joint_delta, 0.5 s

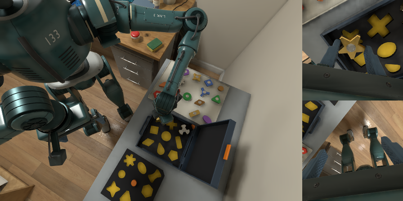R joints 101 14 -80 105 -76 99 -87, 352 9 293, 0 0 -100, 0 -100 0, 110. L joints 83 65 -105 115 78 -72 137, 385 290 56, 0 0 -100, 100 -8 0, 49. Torso joints 411. Base. Camera 517 155 731, -32 18 -93, 47 88 1

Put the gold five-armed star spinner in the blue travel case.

R500500500501500500500500 L475489493484480524503491
